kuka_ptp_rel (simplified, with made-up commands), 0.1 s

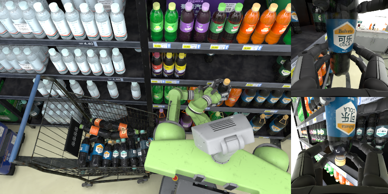R joints -53 -17 74 65 -41 -113 5, 524 -22 1200, 82 -54 -19, 55 83 -2, 54, tips 19 -32 146, 18 38 146, -18 22 146, -18 -17 145. L joints 5 -19 52 71 113 -98 48, 521 -8 1087, 26 -96 -8, -96 -27 4, 56, tips 19 38 146, 18 -34 145, -18 -33 146, -18 38 146. Torso joints 758. Base. Camera -257 151 2432, 44 17 -88, 27 -96 -5

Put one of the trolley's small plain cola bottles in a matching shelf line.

R: GRIP(39.2)
L: GRIP(40.8)
